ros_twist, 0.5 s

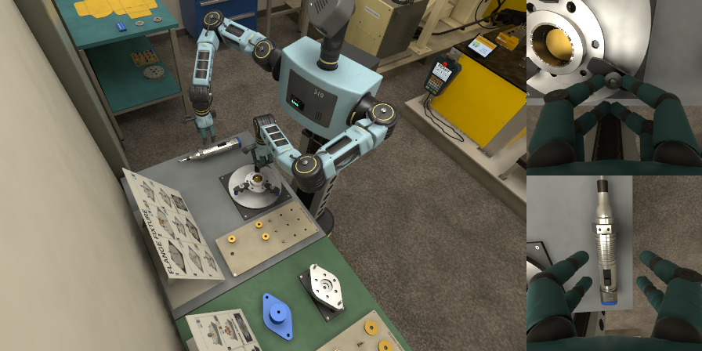R 317 -350 101, 0 0 -100, -36 -93 0, 59, tips 19 -38 131, 19 38 131, -19 37 131, -19 -38 131. L 225 -105 60, 0 -1 -100, -28 -96 1, 16, tips 19 15 130, 19 -18 131, -19 -11 130, -19 2 127. Base. Camera 845 428 1079, -45 -38 -81, -69 72 5

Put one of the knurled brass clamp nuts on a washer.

right_twist: {linear: {x: 0.000, y: 0.000, z: 0.000}, angular: {x: 0.00, y: 0.00, z: 0.00}}
right_gripper: {position: 0.059}
right_thumb: {thumb_x: 0.000, thumb_y: 0.000, thumb_z: 0.000}
right_index: {index_x: 0.000, index_y: 0.000, index_z: 0.000}
right_middle: {middle_x: 0.000, middle_y: 0.000, middle_z: 0.000}
right_ring: {ring_x: 0.000, ring_y: 0.000, ring_z: 0.000}
left_twist: {linear: {x: 0.007, y: 0.007, z: 0.060}, angular: {x: 0.00, y: 0.00, z: 0.05}}
left_gripper: {position: 0.030}
left_thumb: {thumb_x: 0.000, thumb_y: 0.015, thumb_z: 0.002}
left_index: {index_x: 0.000, index_y: -0.010, index_z: 0.000}
left_middle: {middle_x: 0.000, middle_y: -0.020, middle_z: 0.003}
left_ring: {ring_x: 0.000, ring_y: 0.035, ring_z: 0.007}
cmd_vel: {linear: {x: 0.000, y: 0.000}, angular: {z: 0.000}}
